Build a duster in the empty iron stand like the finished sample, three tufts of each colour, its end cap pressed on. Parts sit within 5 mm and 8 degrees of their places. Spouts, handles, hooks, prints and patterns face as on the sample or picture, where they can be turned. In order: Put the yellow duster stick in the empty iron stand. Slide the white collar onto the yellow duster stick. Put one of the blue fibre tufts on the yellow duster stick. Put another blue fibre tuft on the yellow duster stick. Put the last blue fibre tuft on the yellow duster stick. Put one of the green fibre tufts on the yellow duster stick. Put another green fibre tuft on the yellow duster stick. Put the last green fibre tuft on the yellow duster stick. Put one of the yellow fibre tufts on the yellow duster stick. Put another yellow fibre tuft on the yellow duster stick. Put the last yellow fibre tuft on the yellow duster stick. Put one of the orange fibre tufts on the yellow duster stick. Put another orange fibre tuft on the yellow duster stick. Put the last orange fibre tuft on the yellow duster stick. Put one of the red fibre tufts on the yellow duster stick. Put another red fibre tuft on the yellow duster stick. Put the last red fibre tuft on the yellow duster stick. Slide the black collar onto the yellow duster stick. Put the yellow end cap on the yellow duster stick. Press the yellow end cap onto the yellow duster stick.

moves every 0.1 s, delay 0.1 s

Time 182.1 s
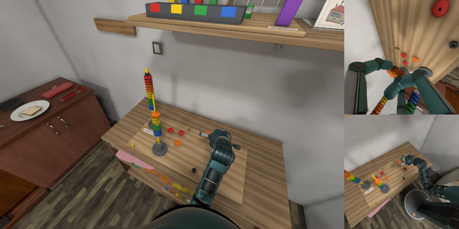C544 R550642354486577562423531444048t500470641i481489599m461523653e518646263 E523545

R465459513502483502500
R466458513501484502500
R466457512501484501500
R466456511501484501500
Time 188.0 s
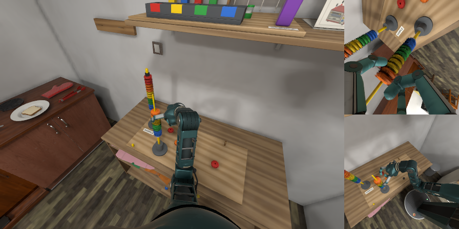C544 R491620361449577538467523408064t500456644i481489599m451528653e510634291 E523545

R517551494501510500500
R516552500501510499500
R516552505502511498500
R517551509502511498500
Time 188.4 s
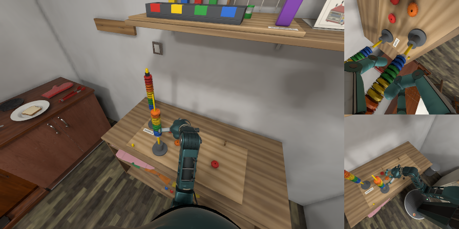C544 R499641360455577546454525414064t500456644i481489599m451528653e510644271 E523545

R518550512502511499500
R518549515501511499500
R517548517500511499500
R516548519500512499500
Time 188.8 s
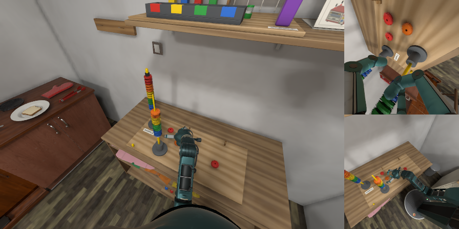C544 R507662365464577553442527423064t500456644i481489599m451528653e508648261 E523545

R514548521499513500500
R511547522499512500500
R507543522499511500500
R504539519499509500500
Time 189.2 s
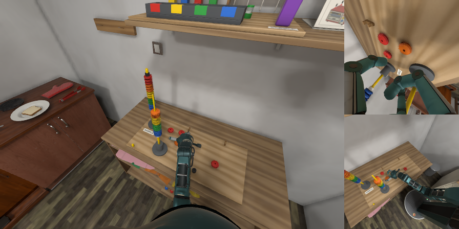C544 R512682373473577557430525433064t500456644i481489599m451528653e508647262 E523545

R502530512
R500520505500502500500
R500510501
hold
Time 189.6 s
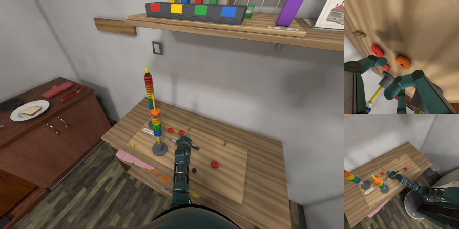C544 R513694378477578558426525438064t500456644i481489599m451528653e507646267 E523545

hold
hold
R500505501
R500511501
R500515501
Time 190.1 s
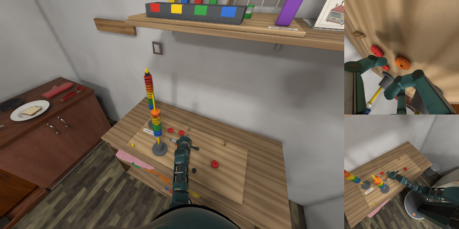C544 R513694378477578559426525438064t500456644i481489599m451528653e507646268 E523545

R500516501
R500515500
R500512499
R500507499
